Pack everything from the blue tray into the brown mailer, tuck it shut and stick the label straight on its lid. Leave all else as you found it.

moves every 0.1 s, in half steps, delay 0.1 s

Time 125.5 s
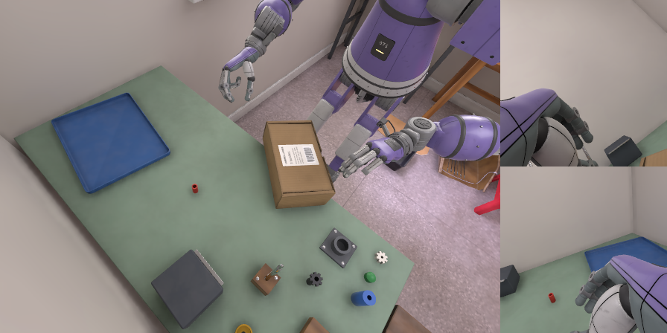C558 R503628387514571431402500480031t515524624i524570625m506570625r490540566e542609497 L572628328434564460555577533022t515472625i523435626m506435625r490460566e689597343

L528518556503518494500e521468494
L538526578503526494500e527462497
L541532587503528494500
L535538588501528494500
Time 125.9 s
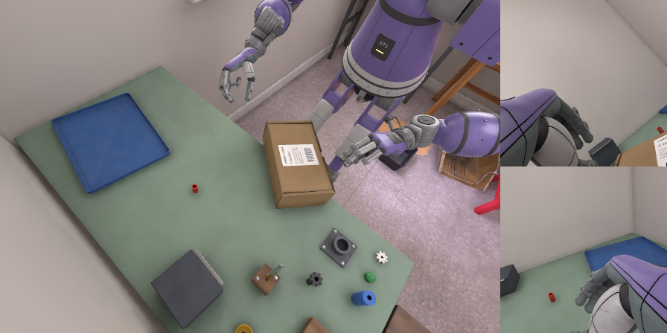C558 R503628387514571431402500480031t515524624i524570625m506570625r490540566e542609497 L579633343431567471562574525022t515472625i523435626m506435625r490460566e694590343

L527548584501526492500
L512552576503524494500
L503556572503522494500
L496560566503518494500
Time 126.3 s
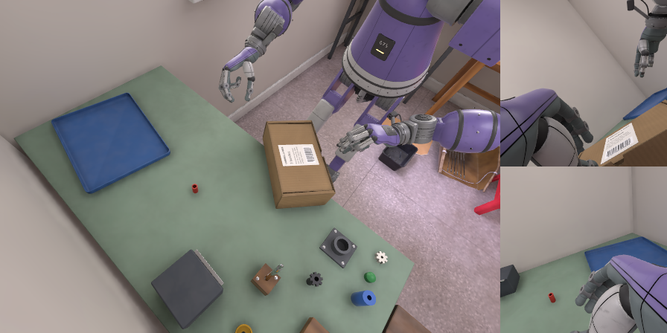C558 R503628387514571431402500480031t515524624i524570625m506570625r490540566e542609497 L582643360430570484568571515022t515472625i523435626m506435625r490460566e694593346

L493560560501516496500
L491560547500514498500
L490560533500510498500
L489556514
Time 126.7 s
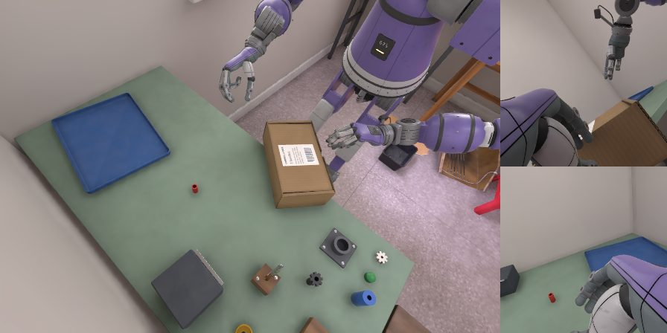C558 R503628387514571431402500480031t515524624i524570625m506570625r490540566e542609497 L580656370431571491571570509022t515472625i523435626m506435625r490460566e690601351

L489550504502502498500
L494530499
hold
hold
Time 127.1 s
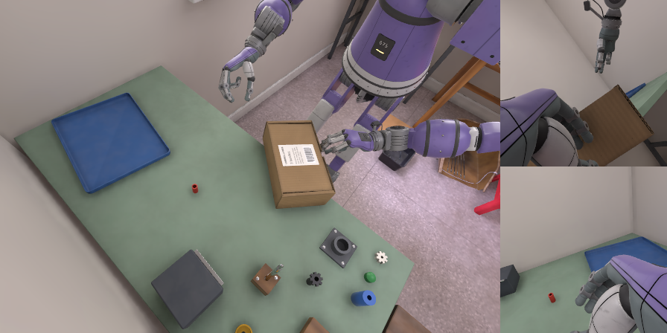C558 R503628387514571431402500480031t515524624i524570625m506570625r490540566e542609497 L579662370431572492571570509022t515472625i523435626m506435625r490460566e687605352

hold
L487500504
L474500507
L464500510500496500500
L460500509500490500500
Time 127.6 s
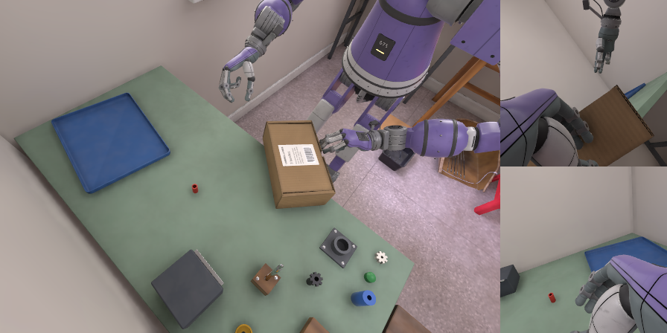C558 R503628387514571431402500480031t515524624i524570625m506570625r490540566e542609497 L576662371431572492571570509022t515472625i523435626m506435625r490460566e686608354

L453500510500486500500
L450500509500482500500
L446500506500480500500m500498501
L448500507500480498500
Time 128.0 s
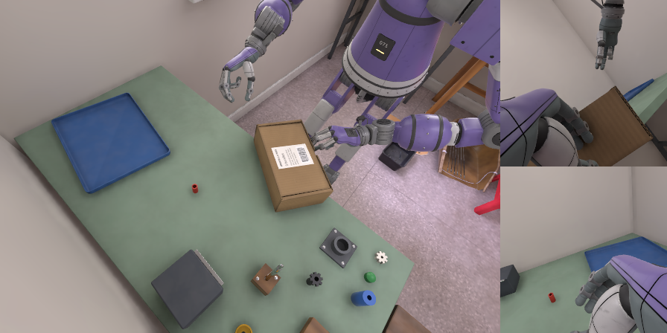C558 R503628387514571431402500480031t515524624i524570625m506570625r490540566e542609497 L566662373432572484570570517022t515472625i523435626m506436625r490460566e681616367

L446498504500482498500
L447498502500482500500
L445500500500480500500
L447500498498480500500m501497501e449528545
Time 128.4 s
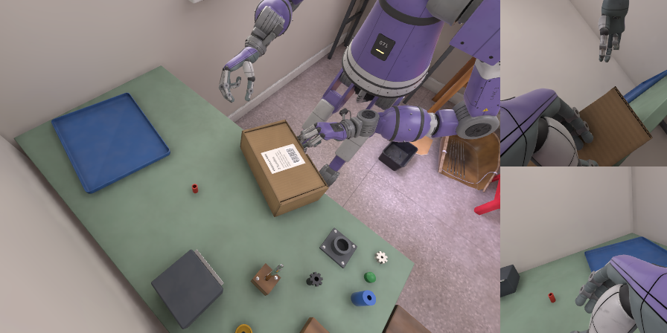C558 R503628387514571431402500480031t515524624i524570625m506570625r490540566e542609497 L555662373435572476567570526022t515472625i523435626m506436625r490460566e672622379

L450500497500482500500e448524537
L454498497500484500500e449520533
L470498496500488500500
Lm500498500
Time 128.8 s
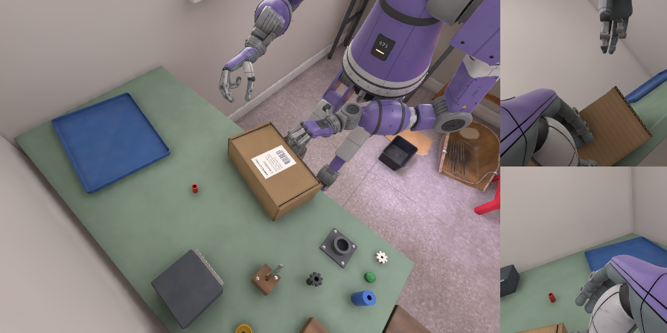C558 R503628387514571431402500480031t515524624i524570625m506570625r490540566e542609497 L546662372438572467563570534022t515472625i523435626m507435626r490460566e663626386

hold
L500500500m499498500
R499502494 L496500499
R504502470501498496500 L483500495
